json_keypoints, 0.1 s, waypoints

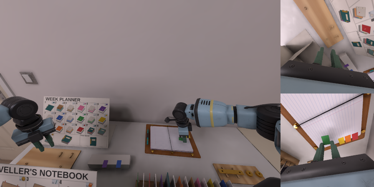R 482 -408 55, -14 -24 -96, 84 -54 2, 21. L 567 277 174, 0 0 -100, 37 -93 0, 24. Base. Camera 170 -28 598, 83 -27 -49, -31 -95 0
{"right": {"points": [497.8, -378.7, 170.6, 464.0, -396.8, 55.0, 499.0, -419.0, 55.7]}, "left": {"points": [566.6, 276.5, 294.0, 574.6, 256.4, 173.9, 558.4, 297.3, 174.1]}, "base": [0.0, 0.0, 0.000]}

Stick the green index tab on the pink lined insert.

{"right": {"points": [497.5, -416.4, 161.5, 464.6, -441.5, 47.2, 500.4, -458.2, 47.3]}, "left": {"points": [566.9, 275.6, 294.0, 574.9, 255.6, 174.0, 558.8, 296.5, 174.1]}, "base": [-0.3, 0.1, 0.000]}
